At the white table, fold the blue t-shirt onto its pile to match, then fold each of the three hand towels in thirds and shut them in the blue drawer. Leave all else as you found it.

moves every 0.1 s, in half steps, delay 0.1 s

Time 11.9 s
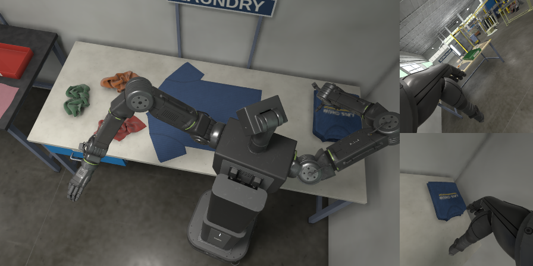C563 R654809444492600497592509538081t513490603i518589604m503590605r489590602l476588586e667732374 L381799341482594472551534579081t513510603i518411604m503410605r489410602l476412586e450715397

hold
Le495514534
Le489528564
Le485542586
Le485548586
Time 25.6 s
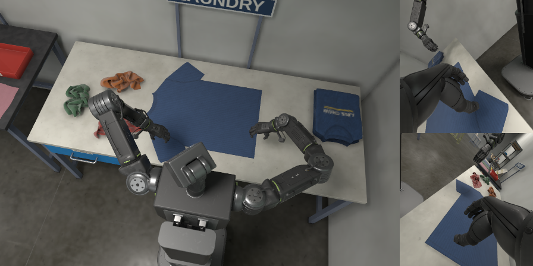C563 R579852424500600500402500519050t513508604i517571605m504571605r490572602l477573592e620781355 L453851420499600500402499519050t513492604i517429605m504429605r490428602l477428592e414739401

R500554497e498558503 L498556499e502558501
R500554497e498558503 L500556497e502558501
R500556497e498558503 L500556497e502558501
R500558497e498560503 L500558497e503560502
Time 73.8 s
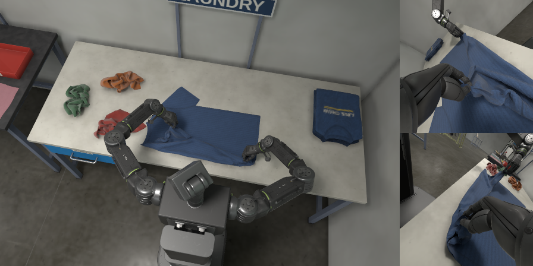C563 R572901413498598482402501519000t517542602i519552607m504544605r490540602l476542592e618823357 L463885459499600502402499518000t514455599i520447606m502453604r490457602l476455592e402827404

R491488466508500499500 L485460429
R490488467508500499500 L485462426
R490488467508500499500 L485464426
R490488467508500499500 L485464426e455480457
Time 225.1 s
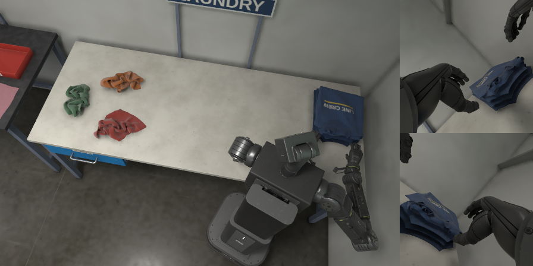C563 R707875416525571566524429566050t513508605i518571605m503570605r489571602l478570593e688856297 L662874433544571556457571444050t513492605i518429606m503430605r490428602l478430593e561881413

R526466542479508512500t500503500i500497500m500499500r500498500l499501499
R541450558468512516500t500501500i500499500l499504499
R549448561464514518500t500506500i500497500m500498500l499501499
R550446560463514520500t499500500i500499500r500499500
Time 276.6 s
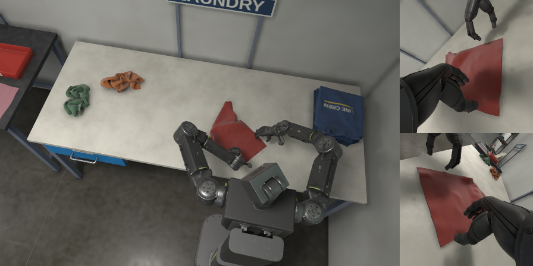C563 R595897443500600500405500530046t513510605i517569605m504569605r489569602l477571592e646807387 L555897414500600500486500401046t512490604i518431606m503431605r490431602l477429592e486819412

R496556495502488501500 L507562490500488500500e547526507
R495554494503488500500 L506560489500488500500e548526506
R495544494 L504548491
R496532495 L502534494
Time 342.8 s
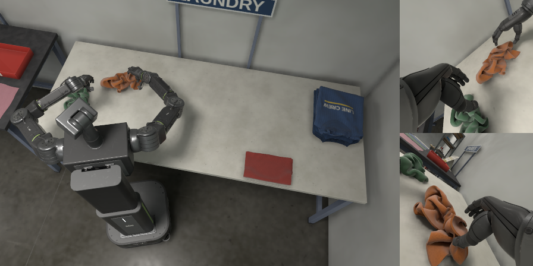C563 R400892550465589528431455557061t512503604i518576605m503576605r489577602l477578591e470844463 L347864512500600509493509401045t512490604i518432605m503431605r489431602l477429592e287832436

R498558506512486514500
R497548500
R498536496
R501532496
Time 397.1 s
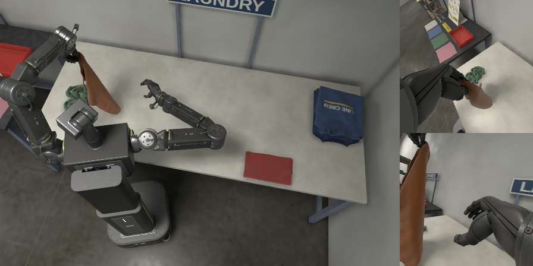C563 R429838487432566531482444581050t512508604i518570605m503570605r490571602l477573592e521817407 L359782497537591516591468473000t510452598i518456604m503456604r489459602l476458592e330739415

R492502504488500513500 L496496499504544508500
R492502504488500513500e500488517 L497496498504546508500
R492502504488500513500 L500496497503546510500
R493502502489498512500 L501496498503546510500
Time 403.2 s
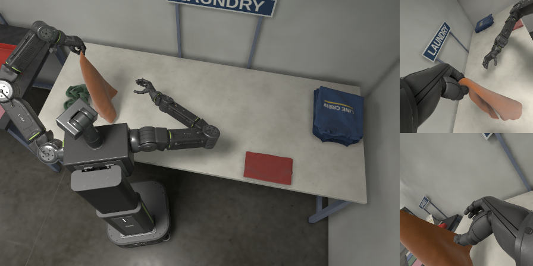C563 R418840495401509511511498599050t512508604i518570605m503570605r490571602l477573592e514837417 L363780496500600499408500461000t511453599i518453606m503457604r489459602l476458592e300765434

hold
L498500496502504501500
hold
hold
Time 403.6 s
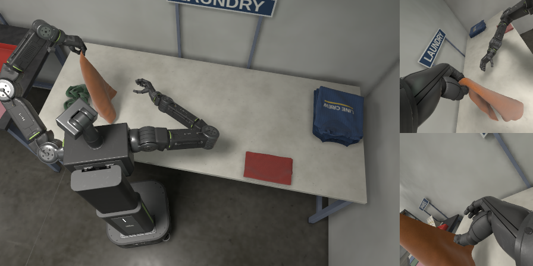C563 R418840495401507511511500599050t512508604i518570605m503570605r490571602l477573592e514839417 L363780496500600500405500469000t511453599i518453606m503457604r489459602l476458592e301766436

L500498497500500500500
hold
hold
R498498496
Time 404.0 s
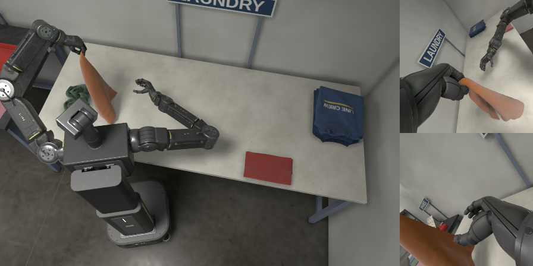C563 R418840495401507511511500599050t512508604i518570605m503570605r490571602l477573592e514839417 L363780496500600500405500469000t511453599i518453606m503457604r489459602l476458592e301766436

hold
hold
hold
hold
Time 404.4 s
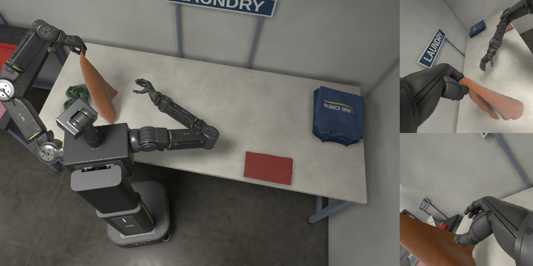C563 R418840495401507511511500599050t512508604i518570605m503570605r490571602l477573592e513839417 L363780496500600500405500469000t511453599i518453606m503457604r489459602l476458592e301766436

hold
hold
hold
hold
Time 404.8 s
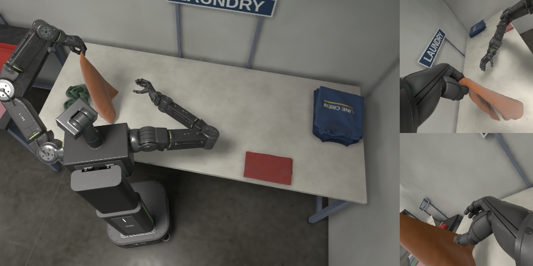C563 R418840495401507511511500599050t512508604i518570605m503570605r490571602l477573592e513839417 L363780496500600500405500469000t511453599i518453606m503457604r489459602l476458592e301766436

hold
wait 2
R498492499e497498500 L498492496e501488498
R498480499e497484500 L498478496e501474498
R500460497e497466500 L498460496e501458498
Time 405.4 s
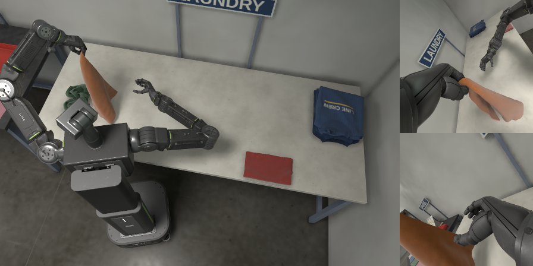C563 R418840495401507511511500599050t512508604i518570605m503570605r490571602l477573592e513839417 L363780496500600500405500469000t511453599i518453606m503457604r489459602l476458592e301766436

R498444496e500448503 L498444496e504448501
R498432496e502436504 L498432496e508442503
R498430496e502434504 L500430497e508440503
R500434497e500436503 L500434497e506440502
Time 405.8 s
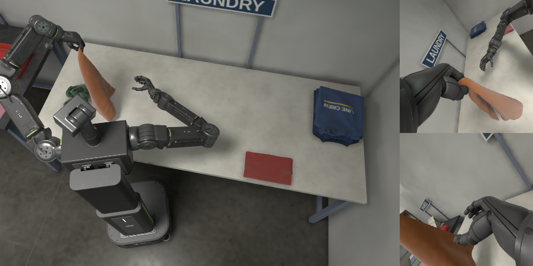C563 R418833495401507511511500599050t512508604i518570605m503570605r490571602l477573592e513832417 L363772496500600500405500469000t511453599i518453606m503457604r489459602l476458592e302758435

R500438497e500440503 L500438497e503442502
R500440497e499442502 L498440496e502442501
R500440497e499442502 L498440496e502442501
R500448497e498446499 L498446496e499444502
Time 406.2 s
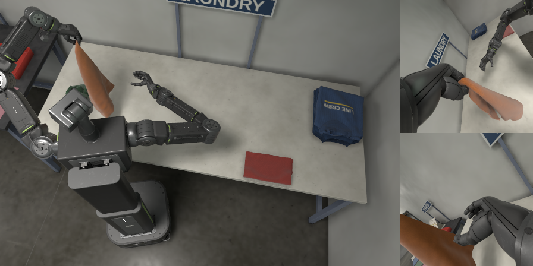C563 R418822495401507511511500599050t512508604i518570605m503570605r490571602l477573592e514822417 L363762496500600500405500469000t511453599i518453606m503457604r489459602l476458592e302749436

R498460496e497458498 L498460496e496454502
R498478496e497476498 Le496472502
Re497490500
hold
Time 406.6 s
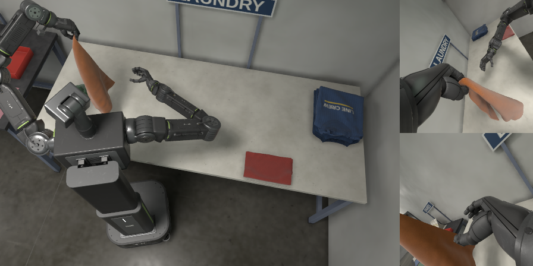C563 R418815495401507511511500599050t512508604i518570605m503570605r490571602l477573592e513814417 L363755496500600500405500469000t511453599i518453606m503457604r489459602l476458592e301741435

hold
hold
hold
R498502496500504500500 L500502500498488499500
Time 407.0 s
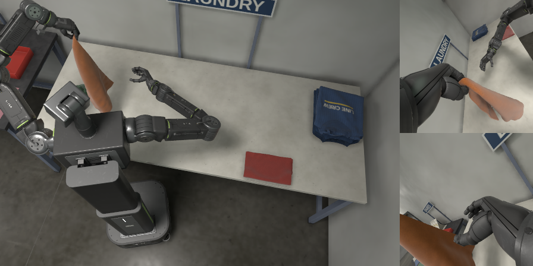C563 R418815495401507511511500599050t512508604i518570605m503570605r490571602l477573592e513814417 L363755496500600500405500469000t511453599i518453606m503457604r489459602l476458592e301741435

R498508496500508500500 L501506506497474498500
R496512495500510500500 L502510511492464497500
R498514493500512500500 L502512511492460497500
R498512493502512501500 L503512512492458497500
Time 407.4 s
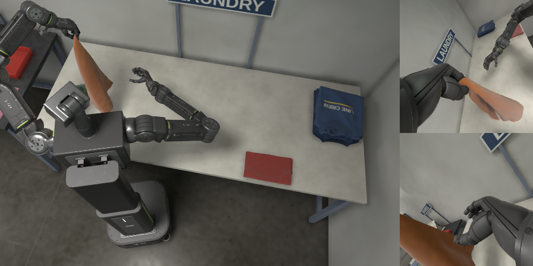C563 R417817495401507515515500599050t512508604i518570605m503570605r490571602l477573592e512817416 L363756498501600498410500456000t511453599i518453606m503457604r489459602l476458592e301740435

R498514493500514500500 L503512512494458495500e501486488
R496514495500512500500 L503512512494458495500
R496514495500512500500 L502512511494458495500
R496512495501512498500 L502512511492458497500
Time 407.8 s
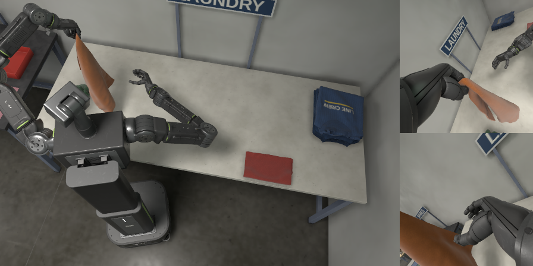C563 R417819495403507523523500597050t512508604i518570605m503570605r490571602l477573592e509825412 L364759500505600494424499435000t511453599i518453606m503457604r489459602l476458592e301738433

R496514495500512500500 L500512513492458497500
R496514495500512500500 L503512512494458498500
R496514495500512500500 L503512512494456498500
R496514495500512500500e478532486 L503512512494456498500e517478490
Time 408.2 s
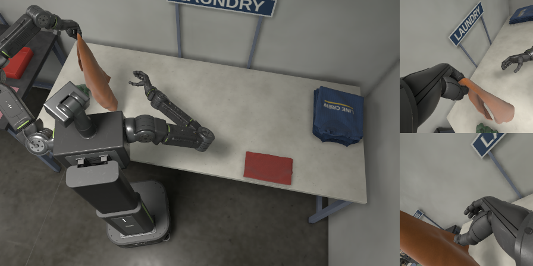C563 R417821495404507528529500596050t512508604i518570605m503570605r490571602l477573592e506829410 L365761502508599491439498421000t511453599i518453606m503457604r489459602l476458592e302736432

R496514495500512500500e478530486 L502512511492458497500m501505497e519478492
R496514495500512500500e475530486 L502512511494458495500
R496514495500514500500e472532484 L502512511494458495500
R495514496500512500500e470532483 L503512512495458496500
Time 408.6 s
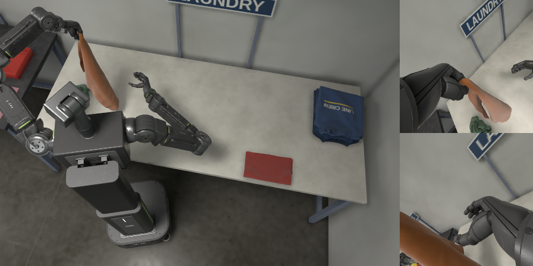C563 R416824495406507535535500594050t512508604i518570605m503570605r490571602l477573592e503834407 L365763505512599489459495409000t511453599i518453605m503456604r489459602l476458592e304733430

R495514496500512500500e470532483 L503512512494458498500
R496514495500512500500e469532482 L503512512492458497500
R496514495501512498500e469532482 L503512512492458497500
R496514495501512498500e467530480 L502512511492458497500
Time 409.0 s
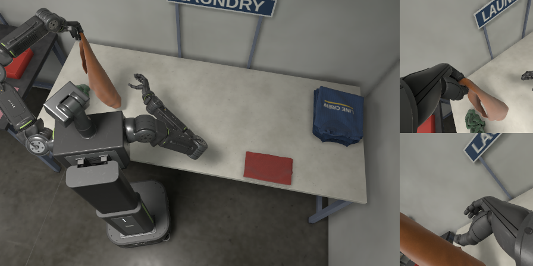C563 R416826495409507541541500591050t512508604i518570605m503570605r490571602l477573592e498839404 L366765507516598489481492402000t511452599i518453605m503456604r489459602l476458592e308730430

R496514495500512500500e467530480 L502512511494456498500
R496514495500514500500e466528479 L502512511494456498500
R494512495502514501500 L503512510495456496500
R486512492502514501500 L503512510496456495500e525494506
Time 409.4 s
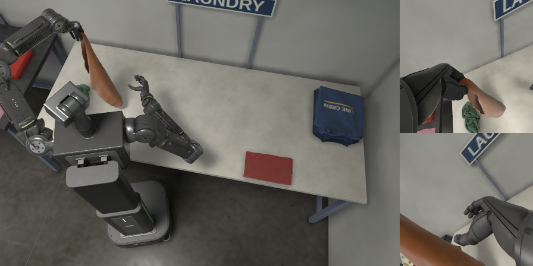C563 R416829494413507548548500588050t512508604i518570605m503570605r490571602l477573592e491845399 L367768510521597489507487401000t511452598i518453605m503456604r489459602l476458592e314727430

R476512489500514500500 L503512510499456492500e517500508
R465512486500514500500 L504512508500456490500e517500508
R461510486500514500500 L504512508503456490500t505488493e514500508
R459512484500514500500 L504512508503454490500e516500509
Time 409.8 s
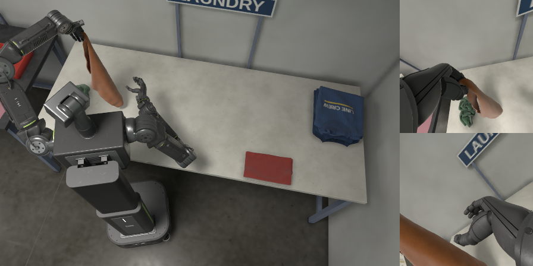C563 R412831493416507554554500584050t512508604i518570605m503570605r490571602l477573592e485850397 L368769512527596493528486405000t511452598i518454605m503456604r489459602l476458592e316727430

R462512484500514500500 L506512509504454491500e518500509
R462512484500516500500 L507514508503454490500e524496508
R464510485500516500500 L507514508503454490500e523500510
R464510485500516500500 L507512508503454490500e520504513
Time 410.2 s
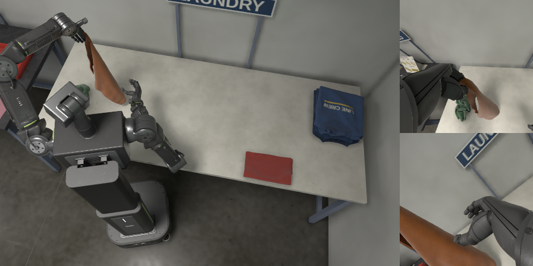C563 R406833491421507561561500579050t512508604i518570605m503570605r490571602l477573592e473855392 L369772514533594503550485415000t511452598i518454605m503456604r489459602l476458592e319726431

R462512484500514500500 L506514509503454490500e518510519
R462512484500514500500e432512474 L506512509503454490500e516512522
R462512484500514500500e445508484 L507514508503454490500
R462510484500514500500e456506495 L507512508503454490500
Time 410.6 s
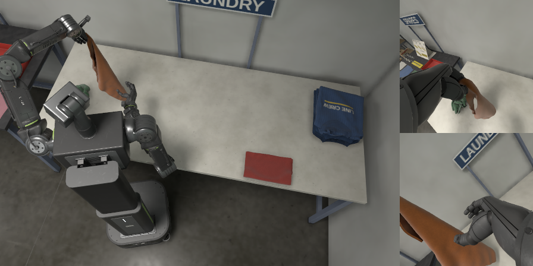C563 R401835489426507567567500574050t512508604i518570605m503570605r490571602l477573592e460858387 L370774516537592513569482430000t511451598i518454605m503456604r489459602l476458592e322727433

R464510485500514500500e464506501 L508514509503454490500
R464510485500514500500e470504507 L508512509503454490500
R464512485500516500500e473504512 L510514507503454490500
R461512486500516500500e477504518 L510514507503454490500
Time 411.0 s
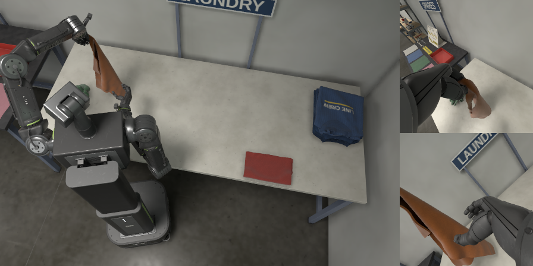C563 R395837488432507573573500568050t512508604i518570605m503570605r490571602l477573592e453859386 L371776518537590523583479449000t511451598i518454605m503456604r489459602l476458592e326727435

R461512486502516501500e477506520 L508514509503454490500
R461510486502514501500e468504513 L508512509503454490500
R464510485502514501500e462504504 L508512509502456491500
R474506488e468502499 L506508505502468494500
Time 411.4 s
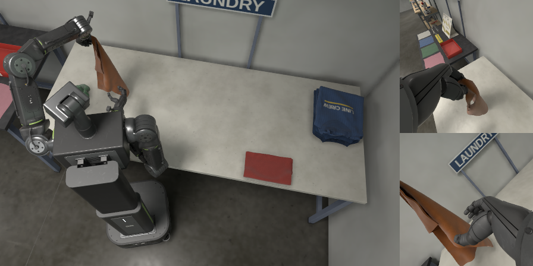C563 R388839485440507579580500561050t512508604i518570605m503570605r490571602l477573592e448860388 L372779521535587535593474473000t511451598i518455605m503456604r489459602l476458592e334728438

hold
hold
R500500497
hold
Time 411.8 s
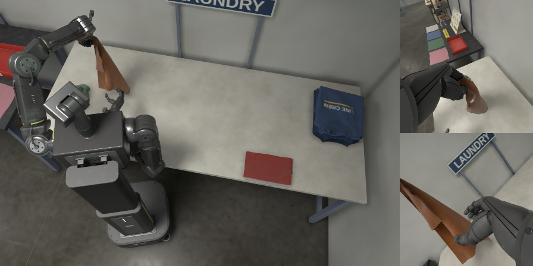C563 R386840485441506581581500559050t512508604i518570605m503570605r490571602l477573592e445860388 L373779521533586538594473480000t511451598i518455605m503456604r489459602l476458592e336729439

L500498497
hold
hold
R501500498
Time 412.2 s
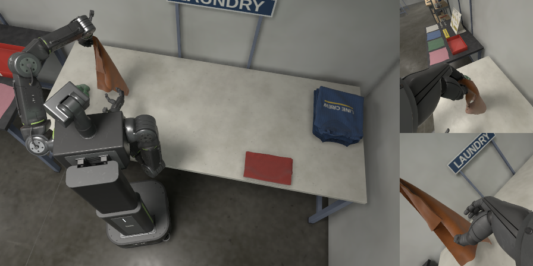C563 R387840485441506581581500559050t512508604i518570605m503570605r490571602l477573592e445860388 L373779521533587538594473480000t511451598i518455605m503456604r489459602l476458592e336729439

hold
hold
hold
hold
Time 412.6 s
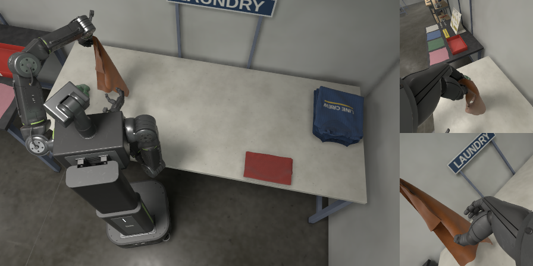C563 R387840485441506581581500559050t512508604i518570605m503570605r490571602l477573592e446860388 L373779521533587538594473480000t511451598i518455605m503456604r489459602l476458592e336729439

hold
hold
hold
hold
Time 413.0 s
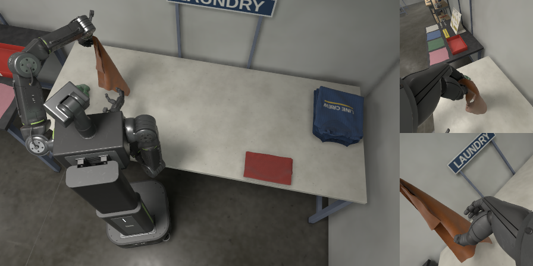C563 R387840485441506581581500559050t512508604i518570605m503570605r490571602l477573592e446860388 L373779521533586538594473480000t511451598i518455605m503456604r489459602l476458592e336729439

hold
hold
hold
hold
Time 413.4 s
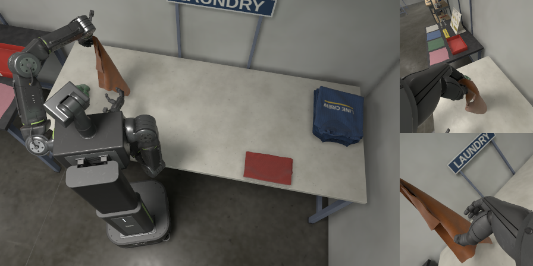C563 R387840485441506581581500559050t512508604i518570605m503570605r490571602l477573592e446860388 L373779521533587538594473480000t511451598i518455605m503456604r489459602l476458592e336729439

hold
hold
hold
hold
